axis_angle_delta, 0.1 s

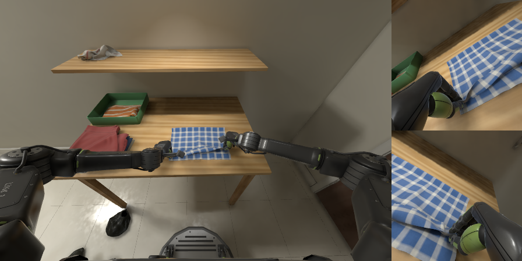R 534 -163 35, 6 16 -98, 100 -1 6, 0, tips 15 35 124, 22 47 125, 4 46 125, -12 47 122, -28 49 109. L 480 128 32, 13 -10 -99, -99 -6 -13, 0, tips 16 -42 124, 17 -52 126, 4 -45 125, -13 -47 122, -27 -49 110. Base. Head 0 46. Camera 103 0 605, 70 0 -72, 0 -100 0

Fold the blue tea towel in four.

right position: 1.4 0.1 1.0; rotation: 0.38 -0.92 0.01 1.3; thumb: 0.2 2.2 -0.9; index: -0.3 -1.2 -0.6; middle: 0.1 -0.6 -0.3; ring: 0.0 0.0 0.0; little: 0.0 0.1 0.0
left position: 1.6 0.0 1.3; rotation: -0.65 -0.47 -0.60 1.3; thumb: 0.2 -2.4 -1.1; index: 0.3 1.5 -0.5; middle: 0.0 0.5 -0.2; ring: 0.0 -0.1 0.0; little: 0.0 -0.1 0.0
base: 0.0 0.0 0.0
